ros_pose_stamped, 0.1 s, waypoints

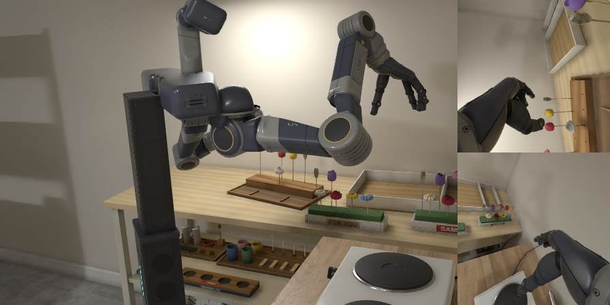R 486 -293 495, 1 1 -100, 100 -8 1, 96, tips 15 -12 123, 21 106 124, 4 106 125, -13 107 122, -28 104 102. L 485 402 253, 28 70 -66, -96 24 -16, 33, tips 15 -14 124, 15 -80 125, 6 -44 74, -10 -41 66, -21 -39 60. Base. Camera -286 -1393 743, 27 93 -25, 95 -30 -7
right_pose: {position: {x: 0.4859, y: -0.2933, z: 0.4949}, orientation: {x: -0.736, y: -0.677, z: -0.006, w: 0.001}}
right_gripper: {position: 0.0960}
right_thumb: {thumb_x: 0.0150, thumb_y: -0.0120, thumb_z: 0.1231}
right_index: {index_x: 0.0211, index_y: 0.1056, index_z: 0.1242}
right_middle: {middle_x: 0.0040, middle_y: 0.1063, middle_z: 0.1253}
right_ring: {ring_x: -0.0125, ring_y: 0.1067, ring_z: 0.1216}
right_little: {little_x: -0.0281, little_y: 0.1044, little_z: 0.1022}
left_pose: {position: {x: 0.4846, y: 0.4019, z: 0.2530}, orientation: {x: -0.586, y: 0.697, z: 0.195, w: 0.364}}
left_gripper: {position: 0.0327}
left_thumb: {thumb_x: 0.0146, thumb_y: -0.0138, thumb_z: 0.1244}
left_index: {index_x: 0.0150, index_y: -0.0795, index_z: 0.1249}
left_middle: {middle_x: 0.0058, middle_y: -0.0435, middle_z: 0.0741}
left_ring: {ring_x: -0.0097, ring_y: -0.0407, ring_z: 0.0656}
left_little: {little_x: -0.0210, little_y: -0.0394, little_z: 0.0599}
base: {forward: 0.0000, left: 0.0000, turn_left: 0.000}

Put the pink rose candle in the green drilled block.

right_pose: {position: {x: 0.4862, y: -0.2939, z: 0.4944}, orientation: {x: -0.736, y: -0.677, z: -0.007, w: 0.000}}
left_pose: {position: {x: 0.4588, y: 0.5427, z: 0.2528}, orientation: {x: -0.619, y: 0.667, z: 0.216, w: 0.353}}
left_gripper: {position: 0.0329}
left_thumb: {thumb_x: 0.0147, thumb_y: -0.0136, thumb_z: 0.1244}
left_index: {index_x: 0.0150, index_y: -0.0797, index_z: 0.1249}
left_middle: {middle_x: 0.0058, middle_y: -0.0435, middle_z: 0.0742}
left_ring: {ring_x: -0.0097, ring_y: -0.0407, ring_z: 0.0648}
left_little: {little_x: -0.0217, little_y: -0.0395, little_z: 0.0595}
base: {forward: -0.0003, left: 0.0004, turn_left: 0.000}
